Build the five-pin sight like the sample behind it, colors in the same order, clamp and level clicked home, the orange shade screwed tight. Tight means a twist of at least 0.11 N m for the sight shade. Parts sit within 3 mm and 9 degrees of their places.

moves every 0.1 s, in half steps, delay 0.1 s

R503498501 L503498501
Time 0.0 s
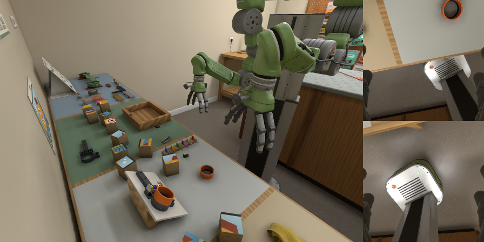C530 R524612482496599488456509589126t518426647i518574647m482574647r482426647e597579506 L551577362492600503459494591126t518574647i518426647m482426647r482574647e616528407

R488492499499500503500t500506500i500494500m500494500r500506500
R464482495500502504500t500512500i500489500m500489500r500511500
R438472492499504507500i500489500m500489500r500511500
R420464490498506510500t500504500i500499500m500499500r500501500
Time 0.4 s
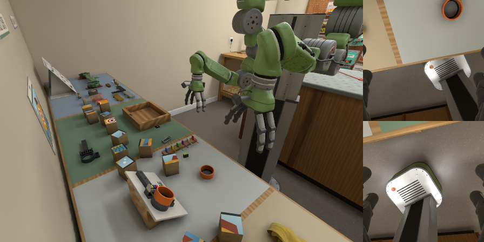C530 R519610481494599488457508590115t518435647i518566647m482566647r482434647e593579505 L551577362492600503459494591126t518574647i518426647m482426647r482574647e616528407

R407458487499506512500t500511502i500480503m500480503r500520503
R404456486499506512500t500497500i500498500m500498500r500502500
R405454488497506512500t500500499
R408454489497506512500t500500499i500500499m500500499r500500499
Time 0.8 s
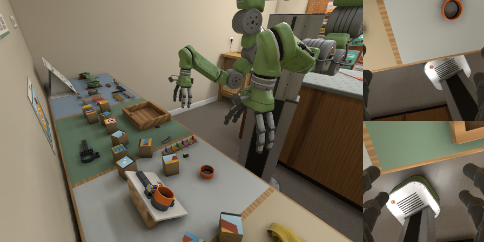C530 R499602478486598487460506591099t518440648i518555649m482555649r482445649e577577502 L551577362492600503459494591126t518574647i518426647m482426647r482574647e616528407

R408454489497506512500t500523501i500469499m500469499r500531499
R407456487499506512500t500501500i500501499m500501499r500499499
R407456487500506513500t500496499
R407456487498506514500i500519498m500519498r500481498
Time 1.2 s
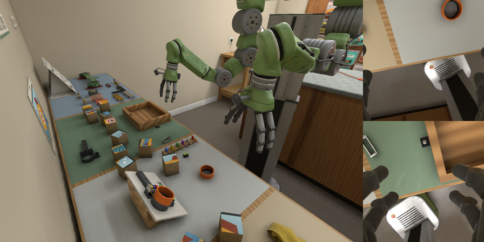C530 R479593476479597487464505593081t518449648i518545649m482545649r482455649e559573498 L551577362492600503459494591126t518574647i518426647m482426647r482574647e616528407

R407456487498506514500
R407454487497506512500
R407454487497506512500
R407456487498506514500
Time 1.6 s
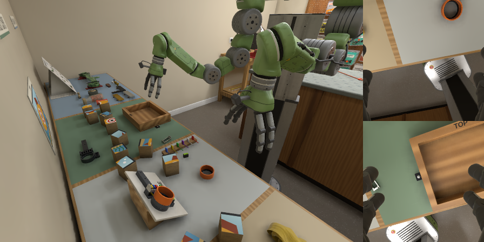C530 R459584473470595487467503594103t518440647i518560647m482560647r482440647e543567495 L551577362492600503459494591126t518574647i518426647m482426647r482574647e616528407

R407456487498506514500
R409456486498506514500
R407456487498506514500
R407456487497506512500
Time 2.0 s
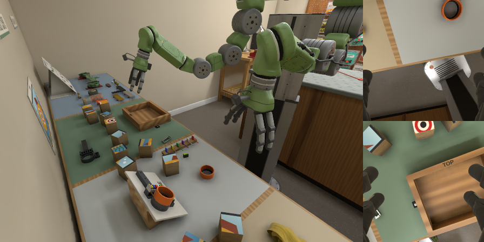C530 R436574469461591488472501596104t518440647i518560647m482560647r482440647e525556491 L551577362492600503459494591126t518574647i518426647m482426647r482574647e616528407

R407454487497506512500
R409456486498506514500
R421462487498506514500
R440470491498504510500
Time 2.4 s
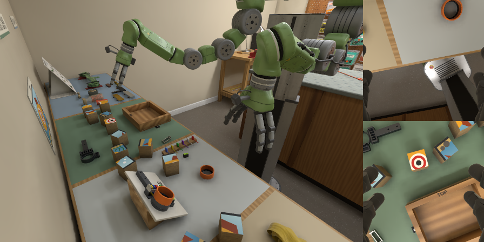C530 R418567467455589488475500597104t518440647i518560647m482560647r482440647e516546489 L550577362492600503459494591126t518574647i518426647m482426647r482574647e616528407

R465480497499502507500
R488490499498502505500
hold
hold
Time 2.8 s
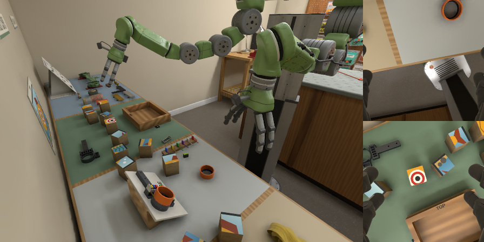C530 R411563466452587488477500597104t518440647i518560647m482560647r482440647e511539488 L550577362492600503459494591126t518574647i518426647m482426647r482574647e616528408

hold
hold
hold
R505498502
hold
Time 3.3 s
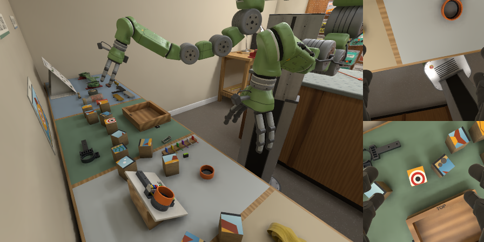C530 R411564466451586488477500597104t518440647i518560647m482560647r482440647e512539488 L551577362492600503459494591126t518574647i518426647m482426647r482574647e616528407

hold
R505496502
B499498502
B497494506
B494487511
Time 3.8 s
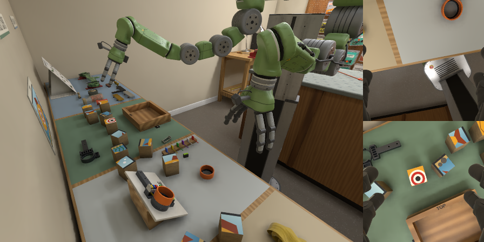C530 R411563465451586488477500597104t518440647i518560647m482560647r482440647e512539488 L551577362492600503459494591126t518574647i518426647m482426647r482574647e616528408

B491480517
B487473523
B484468529
B482462534
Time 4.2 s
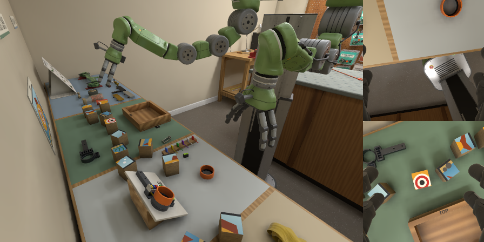C530 R408563461452586486471500596104t518440647i518560647m482560647r482440647e508539490 L553577365492600503454494588126t518574647i518426647m482426647r482574647e616528414

B481457539
B479452542
B477449546
B476445548
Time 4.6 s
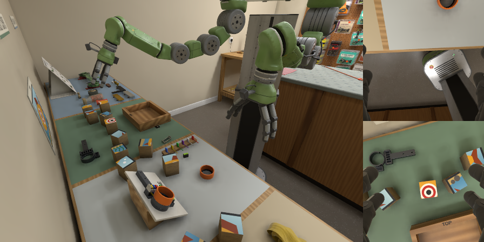C530 R401563451454586479459500591104t518440647i518560647m482560647r482440647e495539492 L558577375491600502443494582126t518574647i518426647m482426647r482574647e613528433

B475443551
B474441552
B474440553
B474439553
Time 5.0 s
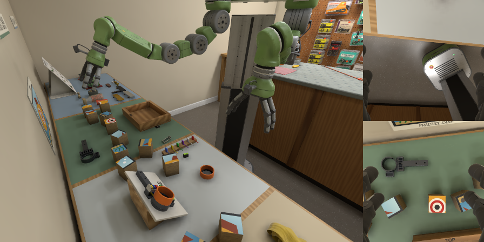C530 R396563440457587473447500585104t518440647i518560647m482560647r482440647e486539493 L561577385491600500432494573126t518574647i518426647m482426647r482574647e609528447

B474441553
B475442552
B476444550
B477447546
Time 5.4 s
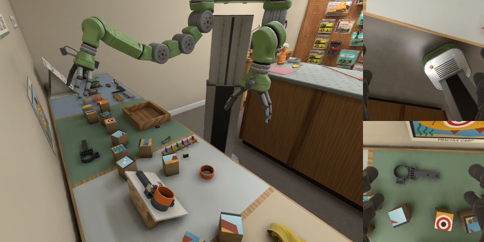C530 R391563426462587467435500576104t518440647i518560647m482560647r482440647e472539492 L563577397491600499422494562126t518574647i518426647m482426647r482574647e601528465

B478451543
B479456540
B482461536
B484466531
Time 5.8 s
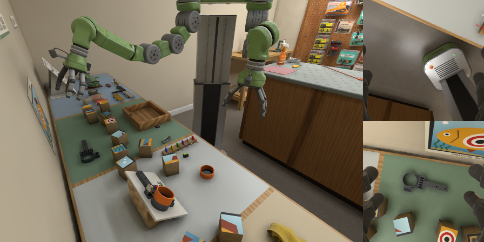C530 R389564414467587463426500567104t518440647i518560647m482560647r482440647e461539490 L563577407492600498415494552126t518574647i518426647m482426647r482574647e592528480

B487471525
B489477520
B493484514
B496491509
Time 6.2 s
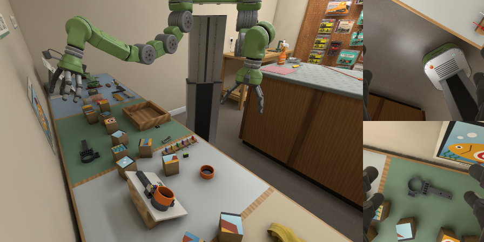C530 R389564408469587460422500562104t518440647i518560647m482560647r482440647e455539488 L562577412492600497411494546126t518574647i518426647m482426647r482574647e586528488

hold
hold
hold
hold
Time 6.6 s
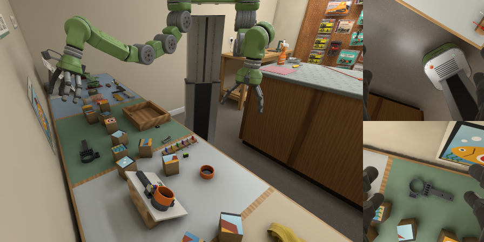C530 R389563406469586460421500561104t518440647i518560647m482560647r482440647e453539487 L563577413492600497411494545126t518574647i518426647m482426647r482574647e585528490

hold
hold
hold
hold
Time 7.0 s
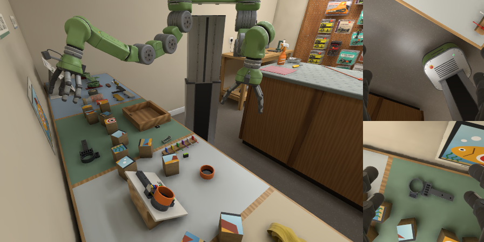C530 R389563407470587460421500561104t518440647i518560647m482560647r482440647e453539487 L563577413492600497411494545126t518574647i518426647m482426647r482574647e585528490

hold
hold
R504502503 L504504503
R502512504e499512498 L502512504e498514496
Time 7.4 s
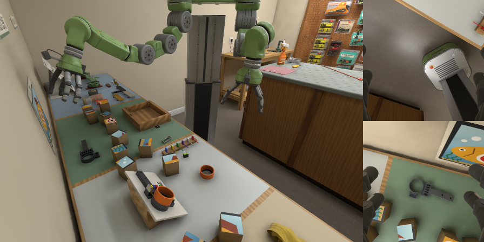C530 R389563407469586460421500561104t518440647i518560647m482560647r482440647e453539487 L563577413492600497411494545126t518574647i518426647m482426647r482574647e585528490

R500526504e499526498 L500526504e498526496
R500538504e499536498 L500538504e498538496
R502544504e500540500 L501546502e498544496
R504548503e502544499 L502550504e498546496
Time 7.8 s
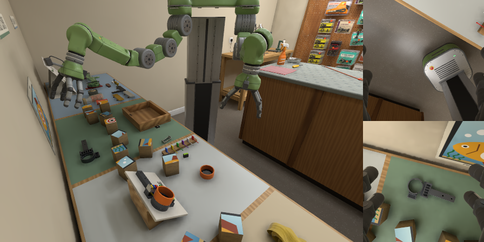C530 R389570407470587460421500561104t518440647i518560647m482560647r482440647e453544487 L563584413492600497411494545126t518574647i518426647m482426647r482574647e585533490

R504544503e501542497 L504546503e498544496
R504540503e499540498 L504540503e498542496
R504538503e499540498 L502540504e498540496
R502540504e499540498 L503542505e498542496
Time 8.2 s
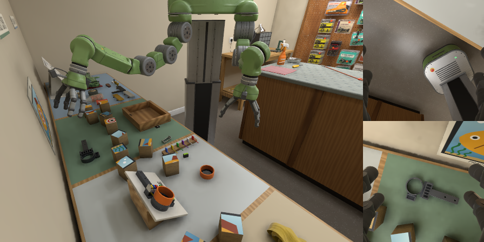C530 R389580407470586460421500561104t518440647i518560647m482560647r482440647e453554487 L563594413492600497411494545126t518574647i518426647m482426647r482574647e585543490

R502540504e499540498 L502542504e498542496
R502538504e499538498 L502538504e500540496
R504538503e499538498 L502538504e498540496
R504538503e499538498 L504540503e498540496
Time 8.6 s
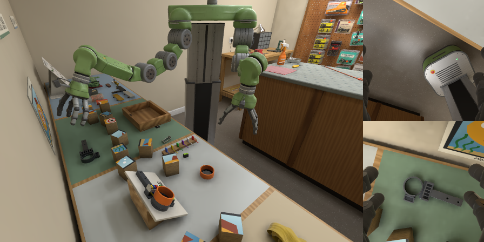C530 R389589407470586460421500561104t518440647i518560647m482560647r482440647e453563487 L563602413492600497411494545126t518574647i518426647m482426647r482574647e585552490

R504536503e498538496 L504538503e500538496
R502536504e498538496 L502538504e498540496
R502540504e499540498 L502542504e498542496
R502540504e499538498 L502542504e498540496
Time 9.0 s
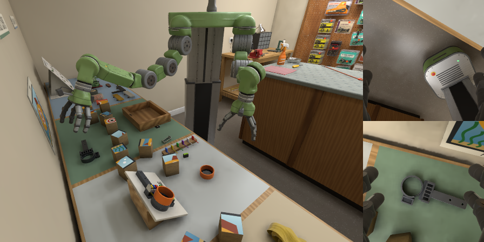C530 R389597407469587460421500561104t518440647i518560647m482560647r482440647e453572487 L563611413492600497411494545126t518574647i518426647m482426647r482574647e585560490

R502536504e499536498 L502536504e498538496
R504532503e498534496 L502534504e498536496
R504526503e498532496 L502528504e497532495
R504516503e497522495 L501518502e499522494
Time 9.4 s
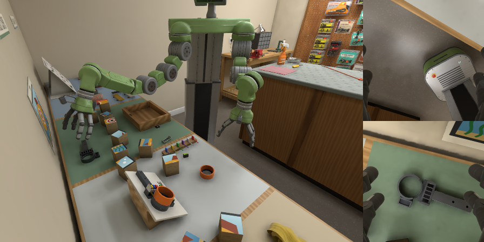C530 R389606407470587460421500561104t518440647i518560647m482560647r482440647e453582487 L563620413492600497411494545126t518574647i518426647m482426647r482574647e585570490

L503504501
hold
R502496504
hold
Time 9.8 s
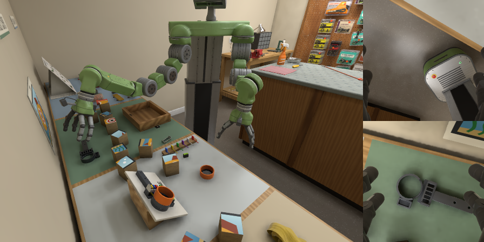C530 R389607407469586460421500561104t518440647i518560647m482560647r482440647e453583487 L563621413492600497411494545126t518574647i518426647m482426647r482574647e585571489

L502500504
R502506499
R505526496
R506548490500498500500
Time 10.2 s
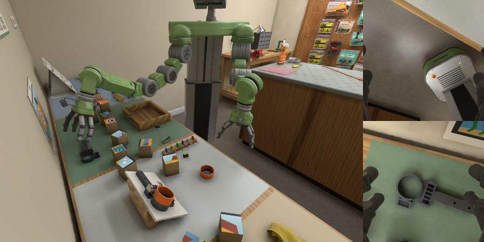C530 R389608406469587460421500561104t518440647i518560647m482560647r482440647e453583487 L563621413492600497411494545126t518574647i518426647m482426647r482574647e585572490

R509568487
R508576485500498500500
R507572488
R507558492
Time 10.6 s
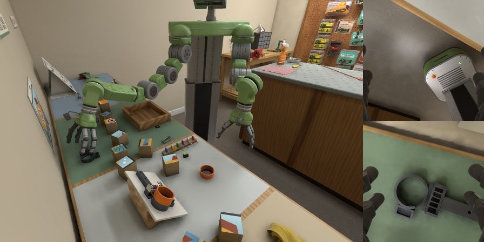C530 R390622403470587460420500560104t518440647i518560647m482560647r482440647e455587487 L563621413492600497411494545126t518574647i518426647m482426647r482574647e585572490

R505546497
R504534503
R502522504
R502514504
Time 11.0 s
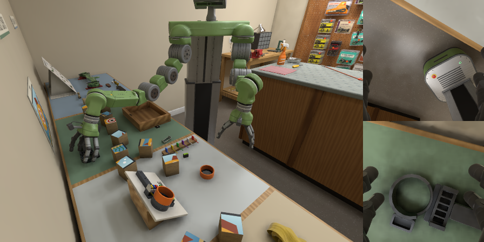C530 R391632402470587460420500560104t518440647i518560647m482560647r482440647e456590488 L563621413492600497411494545126t518574647i518426647m482426647r482574647e585572490

hold
hold
R502498504t500498500i500502500m500502500r500498500
R502496504500498500500
hold
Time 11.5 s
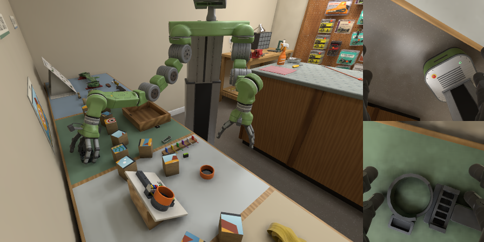C530 R391633402470587460420500560105t518439647i518561647m482561647r482439647e456590488 L563621413492600497411494545126t518574647i518426647m482426647r482574647e585572490

hold
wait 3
R504494503
hold
hold
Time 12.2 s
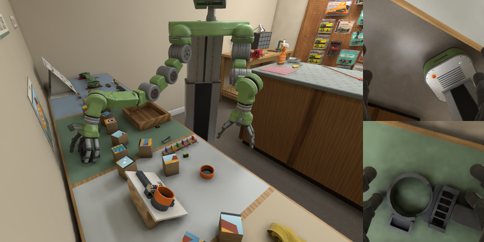C530 R391633402470587460420500559107t518438647i518562647m482562647r482438647e456591488 L563621413492600497411494545126t518574647i518426647m482426647r482574647e585572490

hold
R501496502t500521500i500484501m500483501r500516501
Rt500540500i500474502m500474502r500526502
Rt500539500i500474501m500474501r500526501
Rt500527499i500477500m500475499r500525499
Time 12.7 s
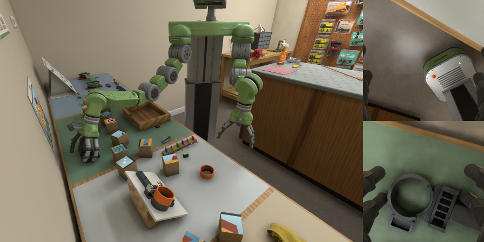C530 R390632402470587460420500559077t518456648i518550648m482550648r482449648e456590488 L563621413492600497411494545126t518574647i518426647m482426647r482574647e585572490

Ri500479498m500475498r500525498
Ri500481498
Ri500487499
R502498504
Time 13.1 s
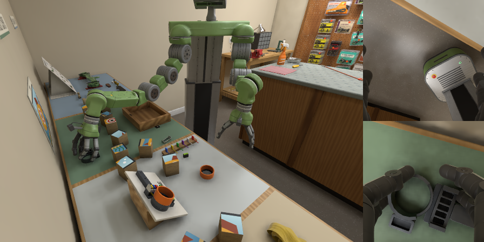C530 R391632402470587460420500560024t518483647i518523647m482549648r482450648e456590488 L563621413492600497411494545126t518574647i518426647m482426647r482574647e585572490

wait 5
R504500503
hold
hold
R501496502 L512494501494498501500
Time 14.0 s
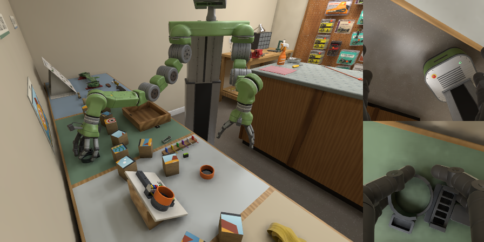C530 R391632402470587460420500559017t518483647i518517647m482549648r482450648e456590488 L563621413492600497411494545126t518574647i518426647m482426647r482574647e585572490

R501490502 L524488499488494503500
R502482504 L536484501482492504500
R506470504 L545480501478490506500
R523448502 L547478500476490505500
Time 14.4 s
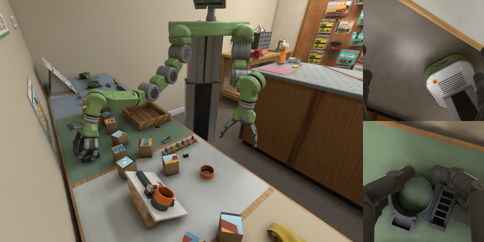C530 R390631402471587460420500559017t518483647i518517647m482549648r482450648e456590488 L567619412490599490410495542126t518574647i518426647m482426647r482574647e588575493

R546428498 L547478500474490506500
R568420494 L547480500476490505500
R585426492 L548482499477490507500
R598440491500498500500 L546480498477490507500
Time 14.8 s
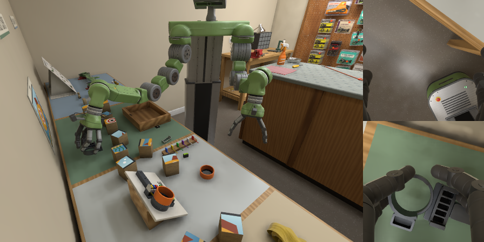C530 R398619402470586459420500559017t518483647i518517647m482549648r482451648e459590487 L576615411488595471407499536126t518574647i518426647m482426647r482574647e593583501

R606456489 L546480498476490505500
R610474489502498499500 L546480498476490505500
R613486490502498499500 L546480498476490505500
R615494489 L546480498476488505500
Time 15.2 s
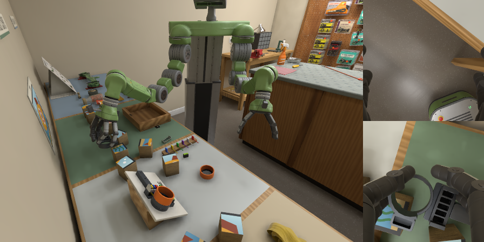C530 R419610399471586459419500559017t518483647i518517647m482549648r482451648e469593485 L585610410486588455404500529126t518574647i518426647m482426647r482574647e597589508

R616496488500498500500 L546480498477488507500
R617498490 L546480498475490508500
R616498491502498499500 L544482499476490505500
R615496489 L536484501479492503500
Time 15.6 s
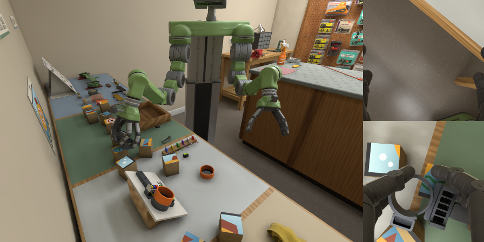C530 R443610396471586459418500558017t518483647i518517647m482549648r482451648e481597485 L594606408486578439402500522126t518574647i518426647m482426647r482574647e601595514

R613496490500498500500 L527488500486494502500
R613498490500498500500 L513494500
R613498490 L505498502498498501500
R615498489502498499500
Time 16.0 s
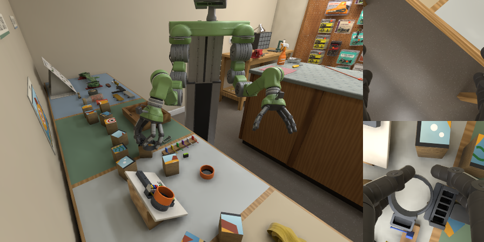C530 R466610394471586458418500557017t518483647i518517647m482549648r482451648e493598484 L600603408488571431402500517126t518574647i518426647m482426647r482574647e602599517

R615498489
R613496490500496500500
R613496490
R611498491
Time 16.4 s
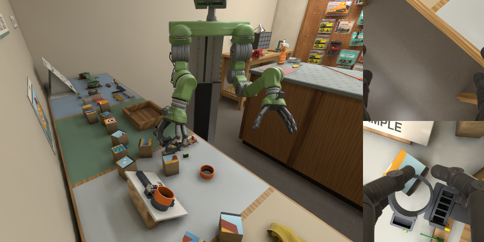C530 R490610391472587459417500555017t518483647i518517647m482549648r482450648e504596482 L600603408488571431401500517126t518574647i518426647m482426647r482574647e602599517

R613500490499498498500
R611508491
R608516490
R602536491502498499500
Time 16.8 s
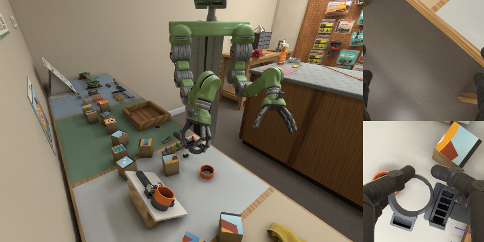C530 R514610388473586458416500555017t518483647i518517647m482549648r482451648e516593481 L600603408488571431401500517126t518574647i518426647m482426647r482574647e602599517

R594552492500496500500
R586566494
R573570496499498498500
R547560497
